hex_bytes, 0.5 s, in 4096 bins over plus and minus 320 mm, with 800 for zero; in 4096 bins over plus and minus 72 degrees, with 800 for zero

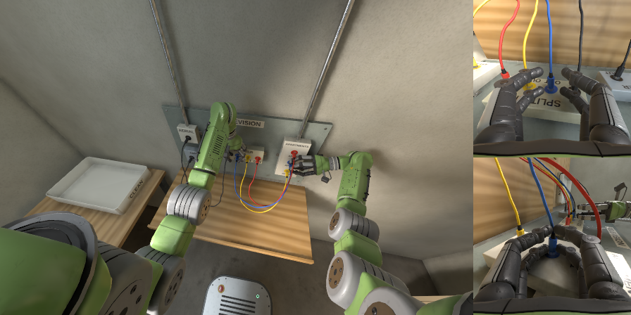R 258 575 454, -91 37 17, -38 -93 0, 0, tips 19 -6 145, 18 10 147, -18 13 146, -18 -12 146. L -8 551 496, 15 98 10, -97 13 20, 27, tips 19 22 146, 18 -22 146, -18 -21 146, -18 22 147. Base. Head 9 48. Camera 828, 0 74 67, 100 0 0

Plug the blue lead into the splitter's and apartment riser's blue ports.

8078038037FF80A804CD38017B781380085681980085881680079D81B97B7FC6E28006E0800A4B8008188008007E08008007E8800800818800800800800800800
